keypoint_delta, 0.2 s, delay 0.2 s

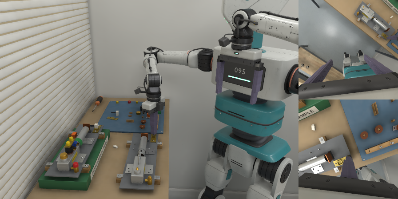R 19 627 1154, 0 100 0, 57 0 82, 0. L 303 339 891, 0 100 0, -65 0 76, 128. Base. Camera 664, 0 37 93, 100 0 0

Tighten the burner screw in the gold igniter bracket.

R500500500518500497482500502 L500501500 B500500500
